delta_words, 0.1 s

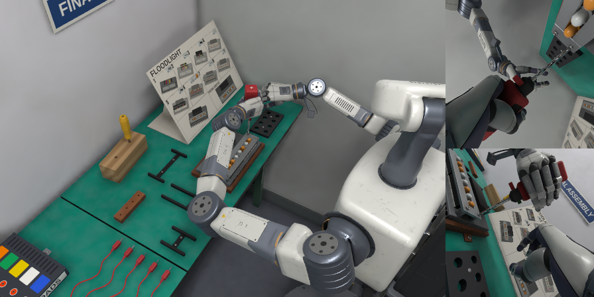R 149 966 1162, -61 73 30, -79 -53 -30, 15, tips 15 26 124, 15 68 125, 6 44 74, -10 40 66, -21 39 59. L 93 874 1093, -10 10 99, -98 -19 -8, 0, tips 15 -39 120, 17 -55 122, 5 -45 120, -12 -48 119, -29 -55 109. Base. Camera 1068, 0 72 69, 100 0 0

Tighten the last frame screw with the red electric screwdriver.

R right 0 close 1t500500500i500500500m500500500l500500500 L left 4 up 14 near 2 ccw 1t504470485i503518493m500500500r500500500l502501500 B500500500
